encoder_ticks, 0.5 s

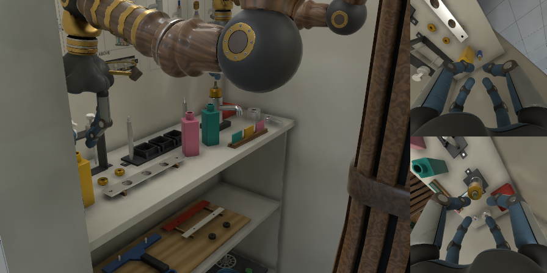R joints 39 13 -44 96 9 -105 85, 609 -263 1051, 0 -1 -100, 20 -98 1, 57, tips 0 -38 179, 39 0 179, 0 39 179, -38 0 179. L joints -57 -22 60 115 13 -99 14, 468 403 1045, 8 10 -99, -97 -20 -10, 35, tips 0 27 179, 27 0 179, 0 -27 179, -27 0 179. Torso joints 715. Base. Camera -252 820 1354, 61 -70 -37, -75 -66 -1
2491,2195,1552,3144,2146,849,3012,57,0,-38,179,39,0,179,0,39,179,-38,0,179,1397,1798,2733,3360,2198,926,2208,35,0,27,179,27,0,179,0,-27,179,-27,0,179,715,0,0,2048

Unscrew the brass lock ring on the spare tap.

2434,2197,1568,3056,2150,929,3134,57,0,-38,179,38,0,179,0,39,179,-38,0,179,1398,1797,2733,3361,2198,926,2209,35,0,27,180,27,0,179,0,-28,179,-28,0,179,715,0,0,2048
